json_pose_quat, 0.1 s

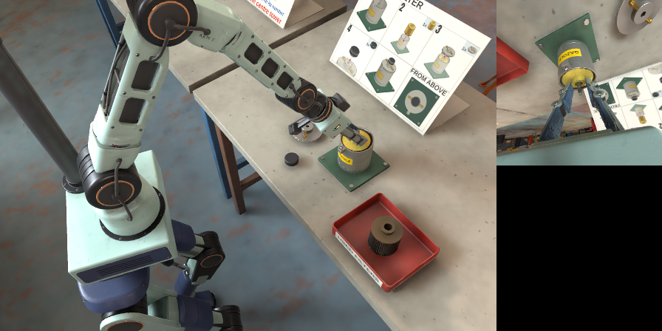R 605 71 129, 59 8 -80, -13 99 0, 30. Base. Camera 227 -572 995, 8 59 -80, 96 -27 -10
{"arm": {"position": [0.605, 0.071, 0.129], "rotation": [0.313, -0.063, 0.947, 0.020], "gripper": 0.030}, "base": [0.000, 0.000, 0.000]}

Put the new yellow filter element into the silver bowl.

{"arm": {"position": [0.605, 0.071, 0.123], "rotation": [0.312, -0.062, 0.948, 0.020], "gripper": 0.000}}
